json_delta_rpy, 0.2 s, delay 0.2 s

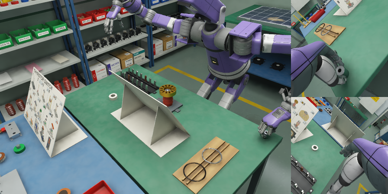R 445 -466 337, 0 0 -100, 97 25 0, 96, tips 15 -12 123, 21 106 124, 4 106 125, -13 107 122. L 315 498 28, 0 0 -100, -94 34 0, 23, tips 15 -27 124, 24 -66 125, 6 -65 126, -10 -40 66. Base. Camera 1175 740 794, -49 -65 -58, -76 64 -7

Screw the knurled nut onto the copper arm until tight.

{"left": {"grip": 0.06, "thumb": {"thumb_x": 0.9, "thumb_y": -14.1, "thumb_z": -2.8}, "index": {"index_x": -0.9, "index_y": -0.2, "index_z": -0.8}, "middle": {"middle_x": 0.0, "middle_y": 4.3, "middle_z": -1.8}, "ring": {"ring_x": 0.0, "ring_y": 0.1, "ring_z": -1.8}}}
